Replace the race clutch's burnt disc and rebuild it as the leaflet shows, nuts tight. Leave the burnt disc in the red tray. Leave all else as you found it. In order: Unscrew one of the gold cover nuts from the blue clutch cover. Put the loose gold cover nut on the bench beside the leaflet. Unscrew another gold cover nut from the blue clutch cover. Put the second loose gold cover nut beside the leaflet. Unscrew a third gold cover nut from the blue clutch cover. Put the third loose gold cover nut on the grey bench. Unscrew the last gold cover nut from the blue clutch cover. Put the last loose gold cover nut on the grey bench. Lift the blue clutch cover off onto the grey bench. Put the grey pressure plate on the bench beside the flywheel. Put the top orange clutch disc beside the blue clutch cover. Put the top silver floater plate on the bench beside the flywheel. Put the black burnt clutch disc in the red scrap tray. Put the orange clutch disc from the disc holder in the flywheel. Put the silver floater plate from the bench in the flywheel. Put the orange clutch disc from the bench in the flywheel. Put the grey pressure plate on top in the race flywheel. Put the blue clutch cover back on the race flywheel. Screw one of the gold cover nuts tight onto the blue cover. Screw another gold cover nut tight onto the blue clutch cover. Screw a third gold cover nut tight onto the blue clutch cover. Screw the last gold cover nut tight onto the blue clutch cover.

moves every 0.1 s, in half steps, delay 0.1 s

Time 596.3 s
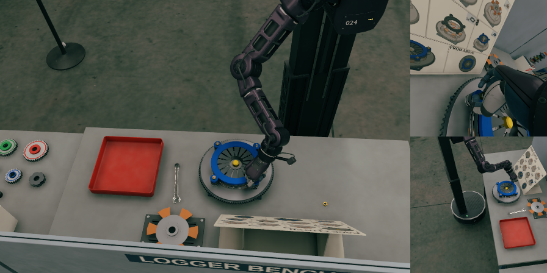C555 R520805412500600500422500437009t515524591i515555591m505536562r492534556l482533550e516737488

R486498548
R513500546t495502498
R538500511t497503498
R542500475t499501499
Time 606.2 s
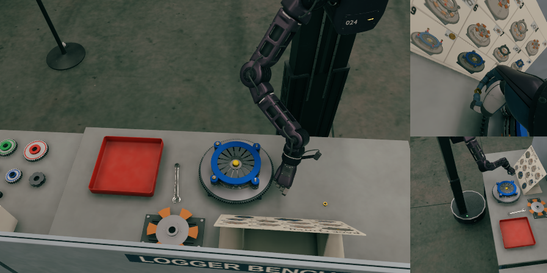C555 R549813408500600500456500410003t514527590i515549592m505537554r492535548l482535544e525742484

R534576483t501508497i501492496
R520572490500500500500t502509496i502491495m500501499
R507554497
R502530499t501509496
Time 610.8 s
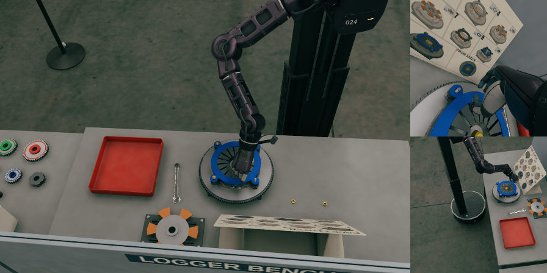C555 R507798417500600500461500408008t514525590i515554592m505536562r492534555l482533550e500717494

R388504511500494500500
R395504510
R429500506501498502500
hold
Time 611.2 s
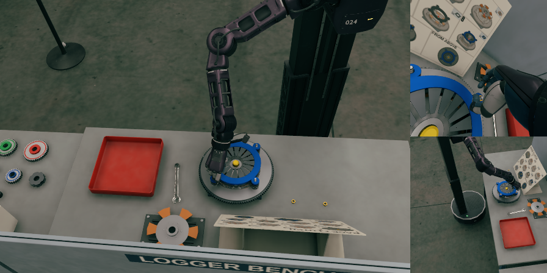C555 R488799419501600500464500407008t514525590i515554592m505536562r492534555l482533550e498713493

hold
R505500502
hold
hold
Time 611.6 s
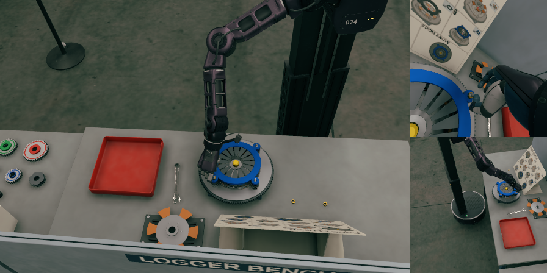C555 R484799419500600500464500407008t514525590i515554592m505536562r492534555l482533550e497712492

R503516501
R503532501
R503536503
R501526504498500501500
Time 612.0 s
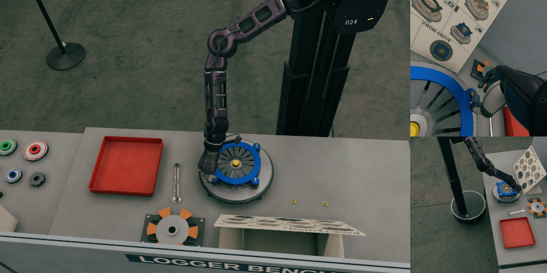C555 R484802419500600501464501407008t514525590i515554592m505536562r492534555l482533550e499715492

R496514517
R494504528
R513498518
R537500496
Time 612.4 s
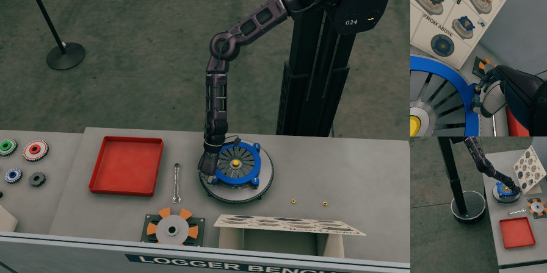C555 R483805422500600500464500407009t514525590i515556592m505536562r492534555l482533550e499717494

R535502469i500497499
R517502455
R478500472i500496499
R458498501i500499500
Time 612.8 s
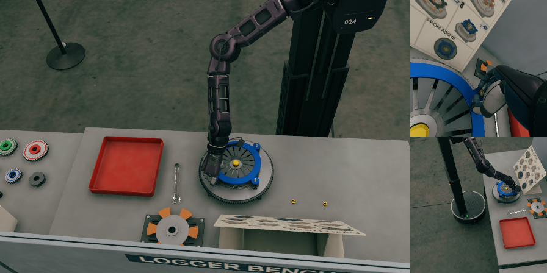C555 R487806418500600500464500407009t514524590i515555591m505536562r492534555l482533550e501719491

R468498534
R491500549
R523500532
R547498499i500501500
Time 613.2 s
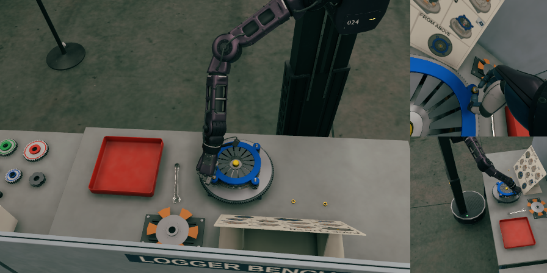C555 R482806422500600500464500407009t515524590i515554591m505536562r492534555l482533550e500717493

R537498469
R519500454
R483500472i500497500
R460498502
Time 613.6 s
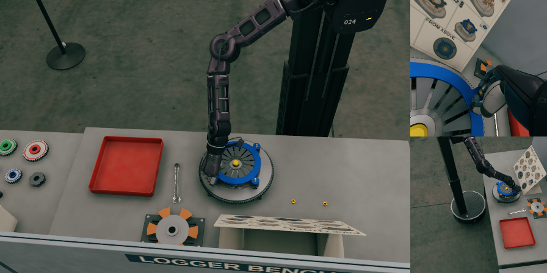C555 R486806418500600500464500407009t514524590i515556591m505536562r492534555l482533550e501719491

R468498534500500500500
R489500549
R524500529t495504499e486494531
R547498499t499501500
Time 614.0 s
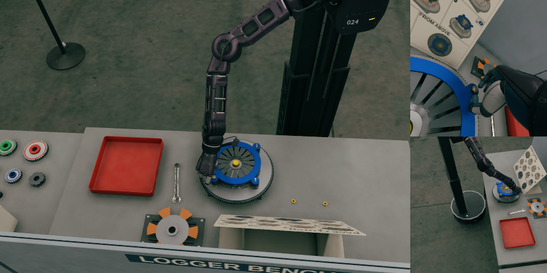C555 R482806422500600500464500407009t515524591i515554591m505536562r492534555l482533550e499717493

R539498468
R521500453
R481500473
R458498503i500499500
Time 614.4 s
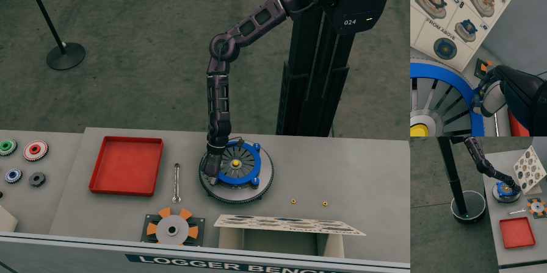C555 R486806416500600500464500407008t514525591i514555592m505536562r492534555l482533550e502719489

R468498534
R491500549
R524500529t494503499
R547498499t499501500
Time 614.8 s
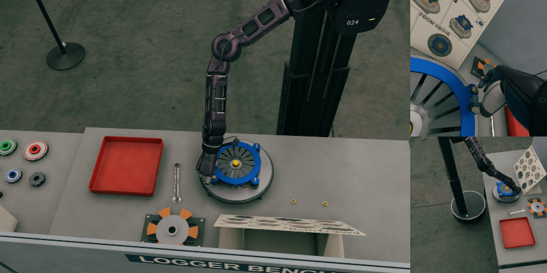C555 R482806422500600500464500407009t515524591i515554591m505536562r492534555l482533550e499717493

R537498469
R519500454t501500500
R481500473
R458500503
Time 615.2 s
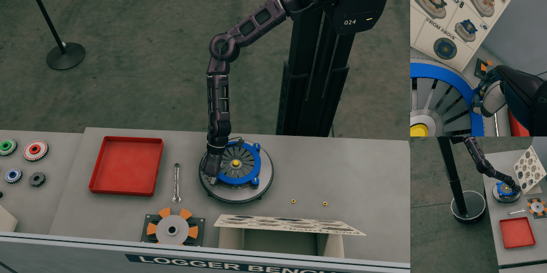C555 R486806417500600500464500407008t514524591i515555592m505536562r492534555l482533550e502719489

R468498534
R491500549
R526500529t495503499
R549498499t499501500
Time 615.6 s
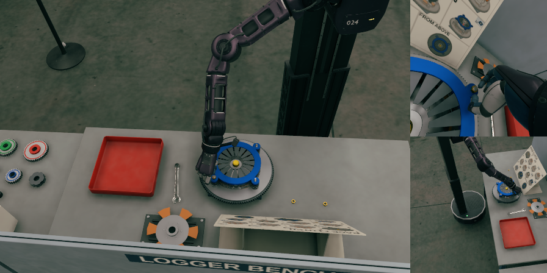C555 R482806422500600500464500407009t515524591i515554591m505536562r492534555l482533550e499717494

R539498468i500501500
R520500452
R480500471i500497499
R458498503
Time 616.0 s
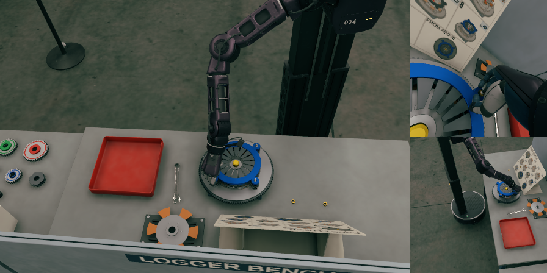C555 R486806418500600500464500407009t514525591i514556591m505536562r492534555l482533550e501719491

R467498536i500499500
R491500550
R526500529t495504498
R549498499t499501499
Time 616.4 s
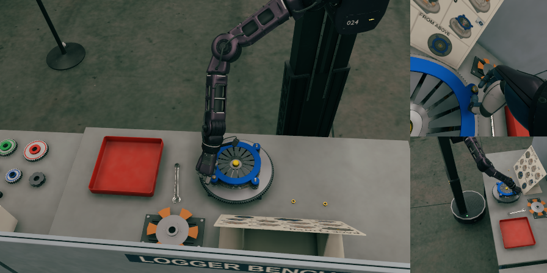C555 R482806421500600500464500407009t515523591i515555591m505536562r492534555l482533550e500717492

R537498469
R519500454
R480500471i500496499
R458498501i500499500
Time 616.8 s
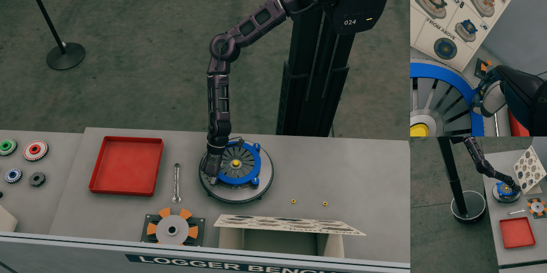C555 R486806417500600500464500407008t514525590i514555591m505536562r492534555l482533550e502720490

R466498534
R491498549t496502500
R526500529t495503499
R547498499t499501500
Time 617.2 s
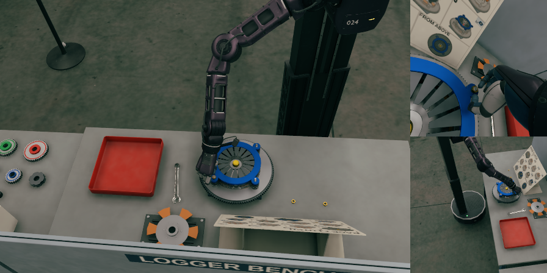C555 R482806422500600500464500407009t515524590i515554591m505536562r492534555l482533550e500718494

R537498469
R519500454
R480500471
R458498501e499482475
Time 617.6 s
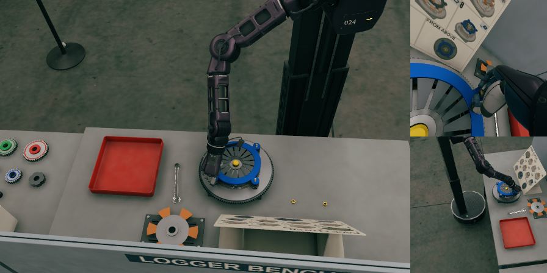C555 R486806417500600500464500407008t514524591i514555592m505536562r492534555l482533550e502720490

R467498536
R491498549
R524500529t494503499
R549498499t499501499
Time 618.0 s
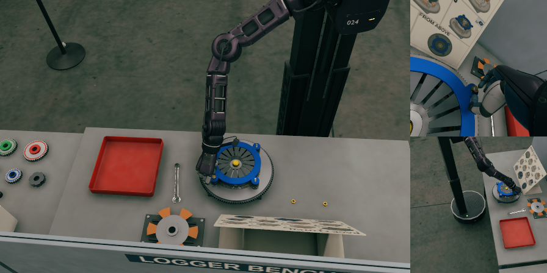C555 R482806422500600500464500407009t515524591i515554591m505536562r492534555l482533550e499717494

R537498469
R519500454t501500500
R479500474
R456498504
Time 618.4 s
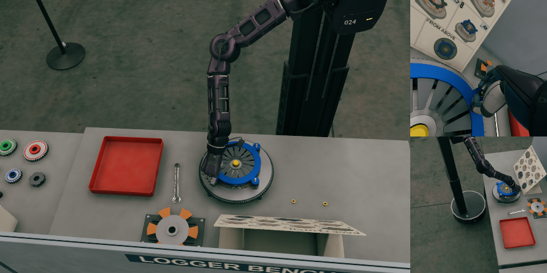C555 R487806418500600500464500407009t514525590i514555592m505536562r492534555l482533550e501720491

R467498536
R493498548t496503500
R528500528t495504499
R549498500t499501500
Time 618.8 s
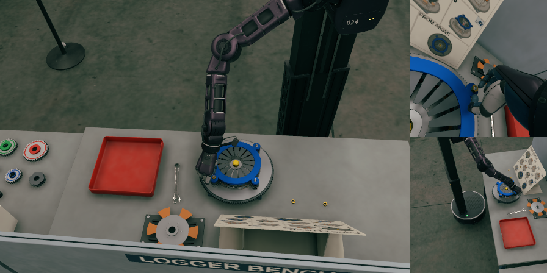C555 R482806422500600500464500407009t515524591i515554592m505536562r492534555l482533550e500717494

R545496489
hold
R515500501i501494498
R505500502
